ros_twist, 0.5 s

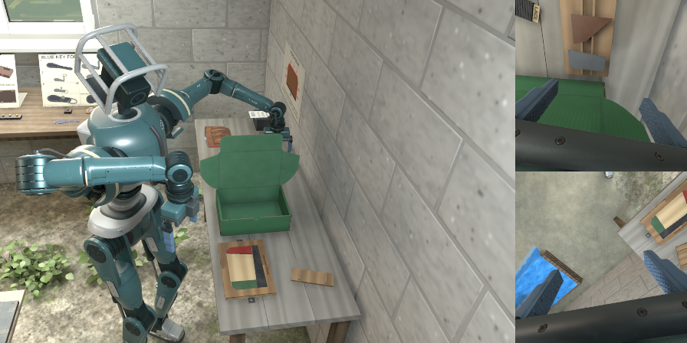R 388 -284 1248, 0 0 -100, 0 100 0, 110. L 367 567 974, 5 -4 -100, 91 40 3, 110. Base. Camera 830 -1002 2064, -26 76 -59, 93 37 6

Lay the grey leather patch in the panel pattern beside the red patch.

right_twist: {linear: {x: 0.000, y: 0.000, z: 0.000}, angular: {x: 0.00, y: 0.00, z: 0.00}}
right_gripper: {position: 0.110}
left_twist: {linear: {x: -0.044, y: -0.039, z: -0.240}, angular: {x: 0.05, y: 0.10, z: 0.23}}
left_gripper: {position: 0.110}
cmd_vel: {linear: {x: 0.000, y: 0.000}, angular: {z: 0.000}}
